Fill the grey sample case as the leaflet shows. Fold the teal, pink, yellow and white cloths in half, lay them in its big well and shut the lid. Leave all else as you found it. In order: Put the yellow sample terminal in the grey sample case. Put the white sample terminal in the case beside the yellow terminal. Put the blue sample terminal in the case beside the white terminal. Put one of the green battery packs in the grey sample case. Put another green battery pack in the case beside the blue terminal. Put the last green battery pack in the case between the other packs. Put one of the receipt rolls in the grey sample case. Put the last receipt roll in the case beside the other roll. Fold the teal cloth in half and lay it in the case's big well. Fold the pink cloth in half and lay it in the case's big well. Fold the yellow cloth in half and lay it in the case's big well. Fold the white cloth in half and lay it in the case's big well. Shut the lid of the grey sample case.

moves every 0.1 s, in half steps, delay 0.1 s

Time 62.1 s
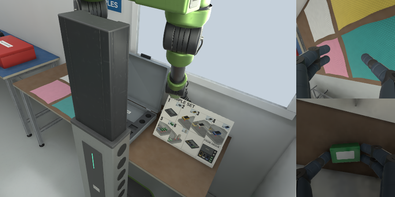C536 R583737527500600496405502531054t500464645i512535646m488535646e547632466 L396698560474581553539559429061t500539646i512462647m488462647e448645469

Rt500507499i500493499m500493499
Rt500515496i500487497m500486497
Rt500522494i500485496m500483496
Rt500519495i500486497m500485497
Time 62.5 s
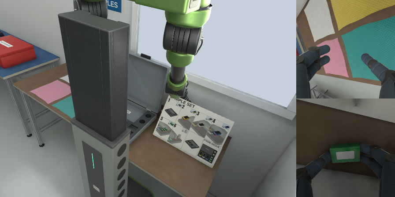C536 R583737527500600496405502531051t500466645i512533646m488533646e547632466 L396698560474581553539559429061t500539646i512462647m488462647e448645469

Ri500485497
Rt500517496i500486497
Rm500486497
Rt500516497i500487498
hold
R498490489497500499500m500487498
R499478491496500498500t500516497
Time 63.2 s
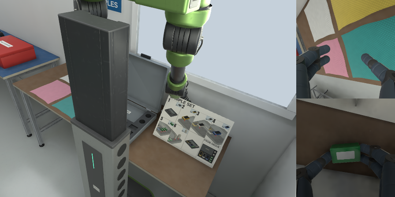C536 R583737527500600496405502531050t500467645i512533646m488533646e547632466 L396698560474581553539559429061t500539646i512462647m488462647e448645469

R499470491497500495500
R499466494500500496500
R498466497504500495500
R499466498507500496500t500514497i500488498
